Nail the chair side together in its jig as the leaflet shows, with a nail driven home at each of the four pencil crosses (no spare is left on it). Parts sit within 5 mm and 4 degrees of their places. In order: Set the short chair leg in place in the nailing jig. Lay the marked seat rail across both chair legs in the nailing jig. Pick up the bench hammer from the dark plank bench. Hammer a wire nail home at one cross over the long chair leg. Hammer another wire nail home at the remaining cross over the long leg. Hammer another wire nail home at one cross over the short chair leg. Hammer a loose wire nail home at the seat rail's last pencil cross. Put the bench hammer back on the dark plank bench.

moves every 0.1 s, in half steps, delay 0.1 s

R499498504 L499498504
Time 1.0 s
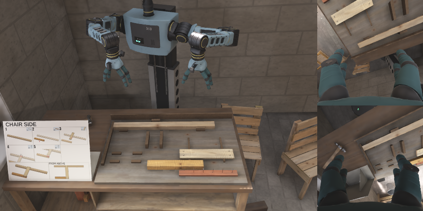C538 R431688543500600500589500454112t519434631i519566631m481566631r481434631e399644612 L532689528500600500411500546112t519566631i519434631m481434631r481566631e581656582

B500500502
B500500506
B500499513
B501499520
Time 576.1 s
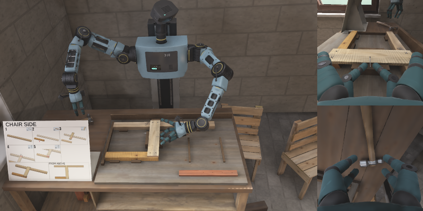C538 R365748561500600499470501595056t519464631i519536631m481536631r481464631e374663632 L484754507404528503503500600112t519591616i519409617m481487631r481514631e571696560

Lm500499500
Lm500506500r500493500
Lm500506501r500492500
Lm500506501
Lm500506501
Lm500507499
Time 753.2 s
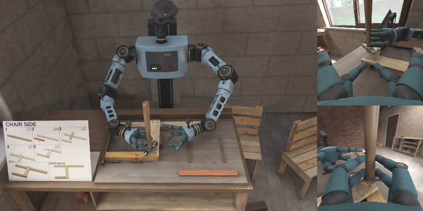C538 R468741480581499442442499419016t518485630i519517630m481517630r481483630e404738586 L493747489406506465465500594112t519591616i519409617m481483632r481517631e579704564

R506604502507500511500e531522498
R502550504503500505500e514512499
R496378507492500488500e477470493
R497384510494500492500
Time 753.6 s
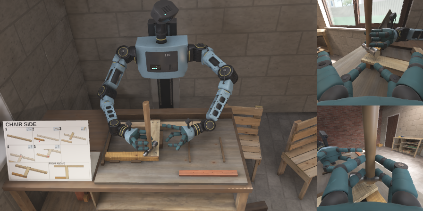C538 R468739480581499442441499419016t518484630i519517630m481517630r481483630e402736586 L493748489406506465465500594112t519591616i519409617m481483632r481517631e579704564

R502502510503498503500
R505588507508498509500
R503584503
R502548501
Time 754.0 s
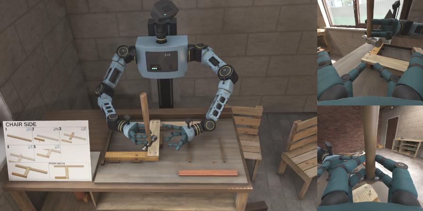C538 R468737480581499442442499419016t518485630i519517630m481517630r481483630e402737586 L493748489406506465465500594112t519591616i519409617m481483632r481517631e579704564

R502526504
R500510506
hold
hold
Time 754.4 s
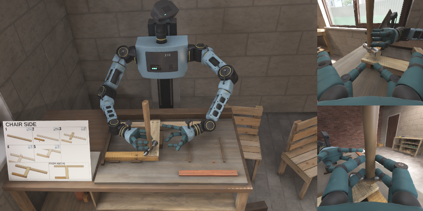C538 R468742481581499442442499419016t518484630i519517630m481517630r481483630e404739587 L493747489406506465465500594112t519591616i519409617m481483632r481517631e579704564

hold
R496410502494500492500e481474492
R493356502490500487500
R498476499498500499500
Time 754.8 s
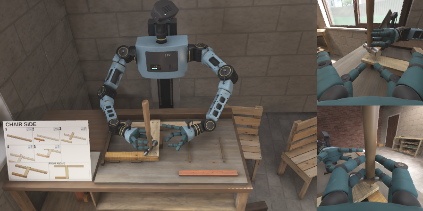C538 R468734480581496442442499419016t518485630i519517630m481517630r481483630e401735586 L493748489406506465465500594112t519591616i519409617m481483632r481517631e579704564

R507638501510500513500
R504562501506500505500e517514499
R498392506493500489500e475472492
R499456504497500497500e487486497
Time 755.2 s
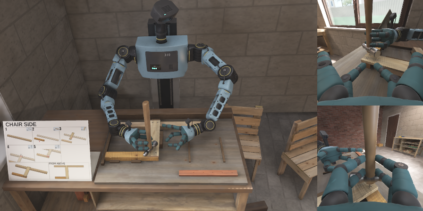C538 R468742480581500442442499419016t518485630i519517630m481517630r481483630e404738586 L493747489406506465465500594112t519591616i519409617m481483632r481517631e579704564

R505604504507500511500e531520498
R502548504505500504500e516512500
R498390506492500488500e480476493
R499456504497500497500e490490497
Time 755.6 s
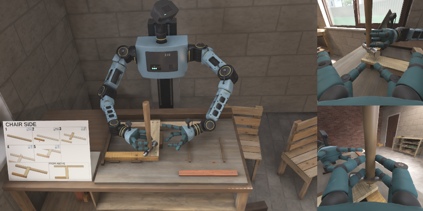C538 R468742480581500442442499419016t518485630i519517630m481517630r481483630e404738586 L493747489406506465465500594112t519591616i519409617m481483632r481517631e579704564

R506604502507500511500e533522499
R502548504505500504500e516512500
R496390507492500488500e480474493
R499456504498500496500e490490497
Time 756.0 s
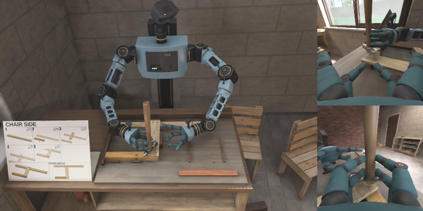C538 R468742480581500442442499419016t518484630i519517630m481517630r481483630e404738586 L493747489406506465465500594112t519591616i519409617m481483632r481517631e579704564

R505604504507500511500e533524499
R502548504503500505500e516514500
R496388507493500489500e480474493
R499456504498500496500e490488497
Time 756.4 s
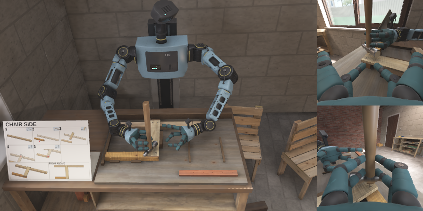C538 R468740480581499442442499419016t518484630i519517630m481517630r481483630e402737586 L493748489406506465465500594112t519591616i519409617m481483632r481517631e579704564

R506604502508500509500e531520498
R503550503502500504500e516512500
R496390507491500489500e480476493
R499456504497500497500e490490497
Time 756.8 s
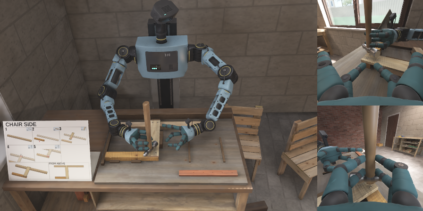C538 R468740480581499442442499419016t518484630i519517630m481517630r481483630e402737586 L493748489406506465465500594112t519591616i519409617m481483632r481517631e579704564

R503604503508500509500e531522498
R502548504505500504500e516512500
R496388507493500489500e480474493
R499456504497500497500e491490498
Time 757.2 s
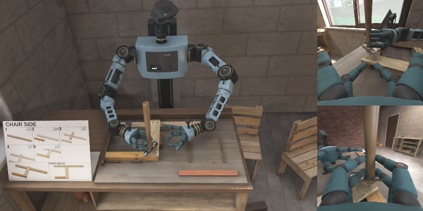C538 R468740480581499442442499419016t518484630i519517630m481517630r481483630e402737586 L493748489406506465465500594112t519591616i519409617m481483632r481517631e579704564

R506604502507500511500e534522497
R502550504503500503500e517514499
R496390507492500488500e478474492
R499456504498500496500
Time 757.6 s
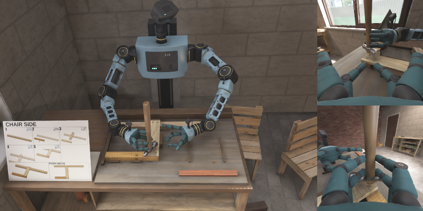C538 R468740480581499441441499419016t518484630i519517630m481517630r481483630e402737586 L493748489406506465465500594112t519591616i519409617m481483632r481517631e579704564

R506604502507498511500
R502548504503500505500e514512499
R496390507493500489500e477474493
R498456506498500496500e489488498
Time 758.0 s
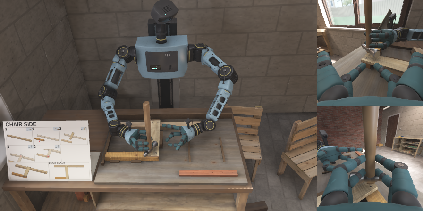C538 R468742480581500442442499419016t518484630i519517630m481517630r481483630e405739586 L493747489406506465465500594112t519591616i519409617m481483632r481517631e579704564

R505604504508500509500e533522499
R503548503502500504500e517512499
R498390506492500491500e480474493
R499456504497500497500e490490497
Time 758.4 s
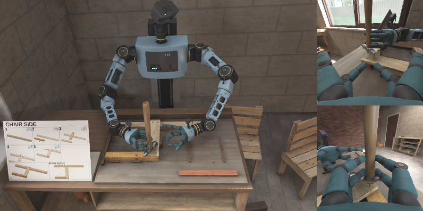C538 R468742480581500442442499419016t518484630i519517630m481517630r481483630e404738586 L493747489406506465465500594112t519591616i519409617m481483632r481517631e579704564

R505604504508500509500e531522498
R502548504503500503500e516514500
R496390507492500488500e480474493
R499456504497500497500e490488497
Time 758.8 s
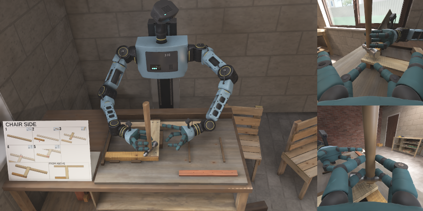C538 R468742480581499442442499419016t518484630i519517630m481517630r481483630e404739586 L493747489406506465465500594112t519591616i519409617m481483632r481517631e579704564

R506604502507500511500e532520496
R502548504505500504500
R496390507493500489500
R499456504498500496500
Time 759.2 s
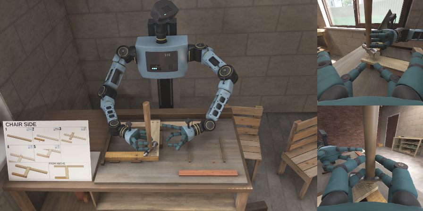C538 R468742480581499441441499419016t518484630i519517630m481517630r481483630e404738586 L493747489406506465465500594112t519591616i519409617m481483632r481517631e579704564

R506604502507498511500e535520496
R502548504502500504500e514510499
R495376506492500488500e472466492
R495384509494500492500
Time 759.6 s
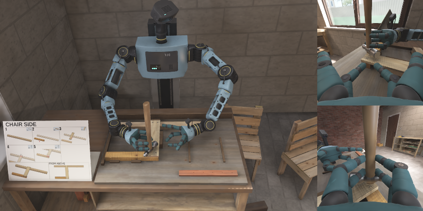C538 R468740480581499442442499419016t518484630i519517630m481517630r481483630e402737586 L493748489406506465465500594112t519591616i519409617m481483632r481517631e579704564

R502502510502500504500
R505588507508500509500
R503584503
R500550503
